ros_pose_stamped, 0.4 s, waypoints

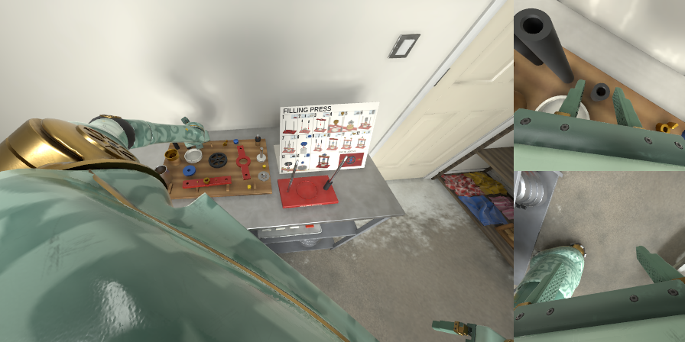R 351 -449 844, 0 0 -100, 0 -100 0, 110. L 379 679 850, 27 55 -79, 90 -44 0, 45. Base. Head 40 55. Camera 88 46 1481, 44 37 -82, 64 -77 0
right_pose: {position: {x: 0.3509, y: -0.4486, z: 0.8437}, orientation: {x: -1.000, y: 0.000, z: 0.000, w: 0.000}}
right_gripper: {position: 0.1100}
left_pose: {position: {x: 0.3795, y: 0.6790, z: 0.8496}, orientation: {x: -0.804, y: -0.498, z: -0.276, w: 0.173}}
left_gripper: {position: 0.0446}
base: {forward: 0.0000, left: 0.0000, turn_left: 0.000}
head: {pan: 0.695, tilt: 0.954}

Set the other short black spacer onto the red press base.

right_pose: {position: {x: 0.3509, y: -0.4487, z: 0.8435}, orientation: {x: -1.000, y: 0.000, z: 0.000, w: 0.000}}
left_pose: {position: {x: 0.3797, y: 0.6790, z: 0.8491}, orientation: {x: -0.803, y: -0.497, z: -0.279, w: 0.174}}
left_gripper: {position: 0.0086}
